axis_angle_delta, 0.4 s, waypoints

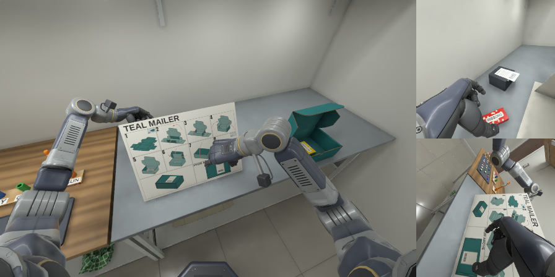R 437 -38 943, 34 1 -94, -2 100 0, 50, tips 15 3 124, 16 91 126, 6 44 74, -10 40 66, -21 39 59. L 639 272 943, -3 -54 -84, -96 24 -11, 49, tips 15 -3 125, 15 -91 125, 6 -43 74, -10 -40 66, -22 -39 59. Base. Camera 115 1 1395, 71 0 -71, 1 -100 0

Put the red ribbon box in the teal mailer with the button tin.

right position: 0.0 0.0 0.0; gripper: 5.0; thumb: 0.0 0.0 0.0; index: 0.0 0.0 0.0; middle: 0.0 0.0 -0.1; ring: 0.0 0.0 0.0; little: 0.0 0.0 0.0
left position: 1.8 -3.0 -7.9; rotation: -0.50 0.84 0.19 8.6; gripper: 5.0; thumb: -0.1 0.0 0.0; index: 0.0 -0.1 0.0; middle: 0.0 0.0 0.0; ring: 0.0 0.0 0.0; little: 0.0 0.0 0.0
